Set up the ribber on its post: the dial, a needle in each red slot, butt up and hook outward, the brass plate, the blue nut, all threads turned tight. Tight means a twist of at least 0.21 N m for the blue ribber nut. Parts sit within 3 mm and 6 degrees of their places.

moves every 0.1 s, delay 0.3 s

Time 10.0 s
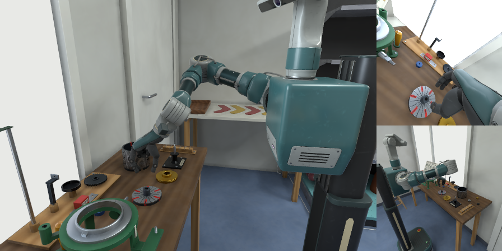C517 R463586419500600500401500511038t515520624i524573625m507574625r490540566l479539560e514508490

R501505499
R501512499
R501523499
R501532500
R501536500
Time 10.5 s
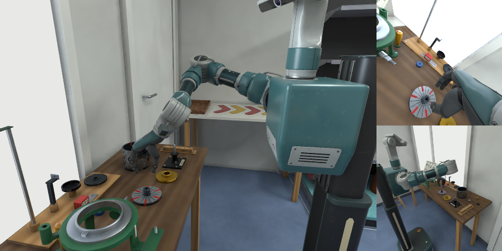C517 R463588419500600500401500511038t515520624i524573625m507574625r490540566l479539560e514508489

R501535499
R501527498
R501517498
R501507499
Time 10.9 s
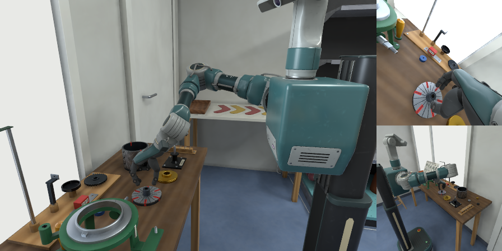C517 R463601419500600500401500511038t515520624i524573625m507574625r490540566l479539560e512516489

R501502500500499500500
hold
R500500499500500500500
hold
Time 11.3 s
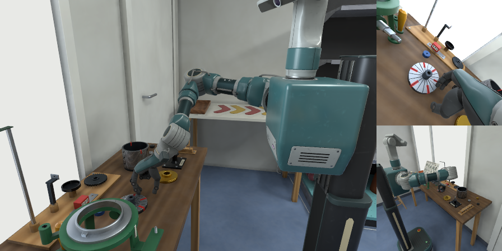C517 R463607419500600500401500511038t515520624i524573625m507574625r490540566l479539560e510522487

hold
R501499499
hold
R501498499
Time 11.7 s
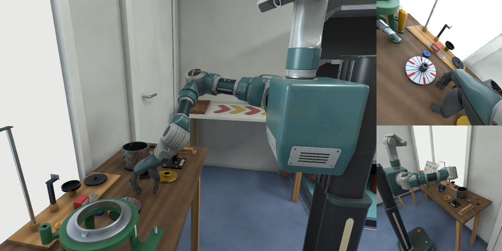C517 R463607419500600500401500511038t515520624i524573625m507574625r490540566l479539560e510522488

R501494499
R501487499
R500472498e504480501
R497461496500501500500e504473499
R489462485500504500500
R480473474500506500500
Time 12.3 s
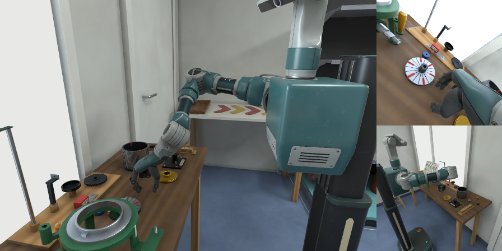C517 R463605419500600500401500511038t515520624i524573625m507574625r490540566l479539560e510520488

R472486465500509500500
R470497463500510500500
R478511471500507500500
R487522483500504500500
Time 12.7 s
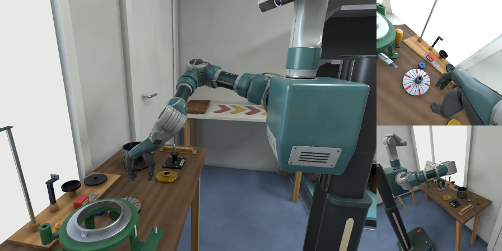C517 R459591414500600500401500516038t515520624i524573625m507574625r490540566l479539560e508511483

R495532494
R499536498
R501529499
R501519498
